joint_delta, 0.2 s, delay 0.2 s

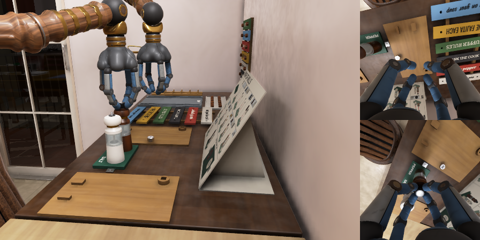R joints 23 40 -81 99 41 -103 80, 565 46 179, 0 0 -100, 97 -24 0, 24, tips 0 -22 178, 22 1 178, 3 22 179, -22 0 178. L joints 50 79 -115 101 73 -68 2, 638 255 185, 0 0 -100, -58 82 0, 35, tips 0 27 179, 27 0 179, 0 -28 179, -27 0 179. Torso joints 563. Base. Camera 863 -802 390, -11 95 -30, 99 11 -1

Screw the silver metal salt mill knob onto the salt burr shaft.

R500501502503501497501535t500482501i518499501m498517499r482500501 L500500500500500500500499t500500500i500500500m500500500r500500500 B500500500
